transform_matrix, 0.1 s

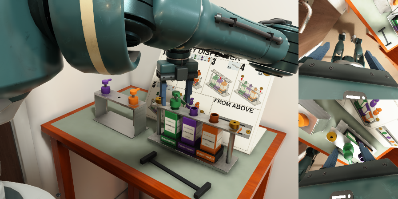R 452 -297 915, -1 0 -100, 36 -93 0, 65. L 279 74 1136, 0 0 -100, 0 -100 0, 110. Base. Camera -291 -303 1257, 90 10 -42, 12 -99 1
right matrix: 0.934 0.356 -0.010 0.452 0.356 -0.935 -0.005 -0.297 -0.011 0.001 -1.000 0.915; gripper: 0.065
left matrix: 1.000 0.001 0.001 0.279 0.001 -1.000 -0.001 0.074 0.001 0.001 -1.000 1.136; gripper: 0.110
base: 0.000 0.000 0.000

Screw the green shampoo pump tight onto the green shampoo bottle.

right matrix: 0.930 0.366 -0.008 0.452 0.366 -0.931 -0.007 -0.297 -0.010 0.004 -1.000 0.914
